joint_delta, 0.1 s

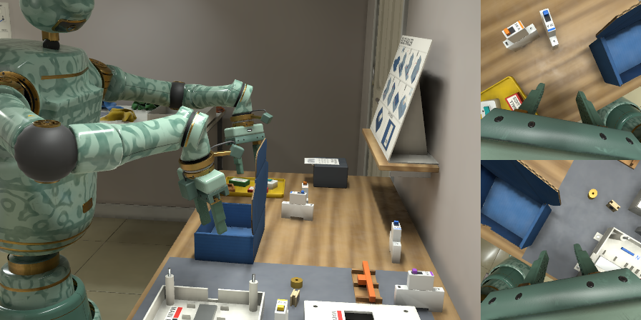R joints 92 52 -87 112 106 -89 45, 505 -194 131, 19 18 -97, 67 -74 -1, 50. L joints 76 54 -66 103 108 -100 33, 535 257 126, 17 -18 -97, -68 -73 1, 62. Torso joints 271. Base. Camera 679 -1213 533, -11 96 -25, 99 12 1

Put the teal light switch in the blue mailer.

R500500500500498500502500 L482545519454500523455500 B500500500
